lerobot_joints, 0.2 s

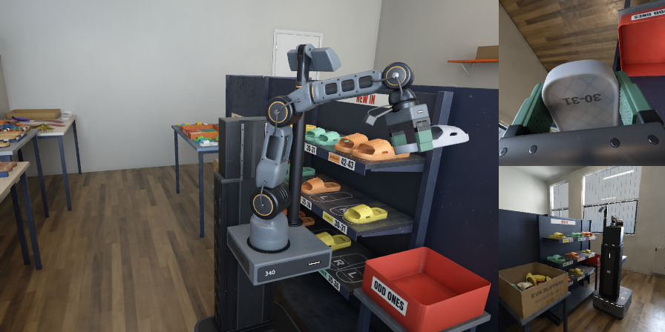R joints -37 -1 77 -6 84 -48, 404 234 1201, 33 12 -94, -94 11 -32, 73. Torso joints 387. Base. Camera 1008 -473 1375, -89 36 -27, 37 93 3
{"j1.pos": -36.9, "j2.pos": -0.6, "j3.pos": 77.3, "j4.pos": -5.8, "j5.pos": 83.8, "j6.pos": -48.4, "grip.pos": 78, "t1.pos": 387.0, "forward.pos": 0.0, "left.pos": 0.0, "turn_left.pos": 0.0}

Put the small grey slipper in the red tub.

{"j1.pos": -38.5, "j2.pos": 0.7, "j3.pos": 78.8, "j4.pos": -5.7, "j5.pos": 82.1, "j6.pos": -47.5, "grip.pos": 67, "t1.pos": 387.0, "forward.pos": 0.0, "left.pos": 0.0, "turn_left.pos": 0.0}
